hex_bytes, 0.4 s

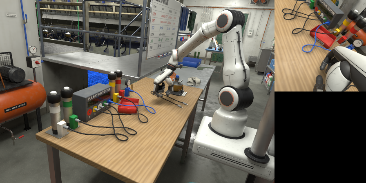R 227 463 1175, 28 96 -10, -96 27 -6, 9, tips 24 45 154, 25 89 156, 9 62 105, -14 57 94, -31 55 85. Base. Camera 531, 3 35 94, 100 -8 0

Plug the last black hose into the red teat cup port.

5CA43E93E6E2821250EEE800800800800800800800800800800800800800800800800800800
